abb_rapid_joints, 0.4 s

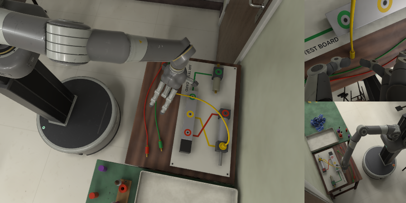R joints 16 71 41 78 140 -68 -6, 679 70 49, -5 -13 -99, -37 -92 14, 23, tips 0 -24 158, 30 123 159, 0 22 160, -30 122 159. Torso joints 873. Camera 714 -340 1008, -11 33 -94, 97 23 -3
MoveAbsJ [15.5,71.3,40.9,78.3,140.3,-67.8,-5.8], vmax, fine, tool0;
g_MoveTo 22.7;
Set_thumb [0.0,-24.3,158.1];
Set_index [30.3,122.9,158.6];
Set_middle [0.0,21.7,159.7];
Set_ring [-30.3,122.5,159.0];
Set_torso [872.7];

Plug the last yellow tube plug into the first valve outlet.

MoveAbsJ [14.4,74.6,40.2,76.0,137.4,-66.2,-8.5], vmax, fine, tool0;
g_MoveTo 23.7;
Set_thumb [0.0,-24.8,158.3];
Set_index [30.3,126.3,156.2];
Set_middle [0.0,22.3,160.0];
Set_ring [-30.3,126.0,155.5];
